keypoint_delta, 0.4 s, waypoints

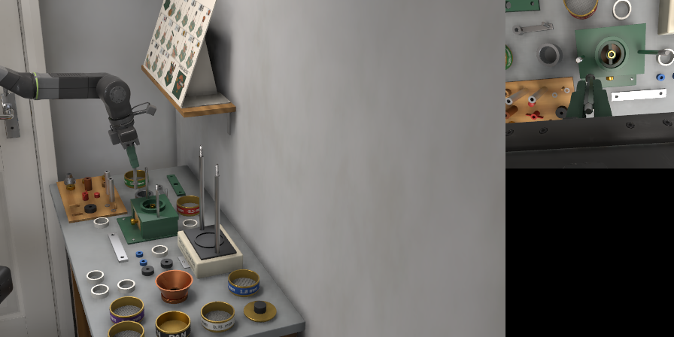R -325 794 1763, 19 98 8, 38 0 -93, 9. Base. Camera 989, 1 42 91, 100 -2 0

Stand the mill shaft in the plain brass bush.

R551509471504501490498500506 B500500500
